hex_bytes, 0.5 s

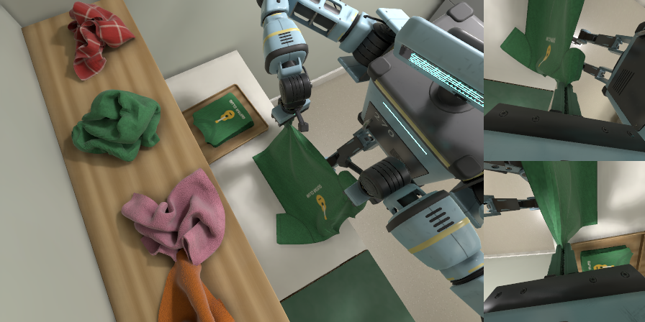R 158 816 439, 7 100 4, -84 8 -54, 4. L 329 743 184, 14 98 11, 82 -18 54, 3. Base. Camera 1044, 0 94 35, 100 0 0

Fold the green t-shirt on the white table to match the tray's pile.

80B71D3F88C07FB7CBFD880A93E3F16E58037D9FEA800800800
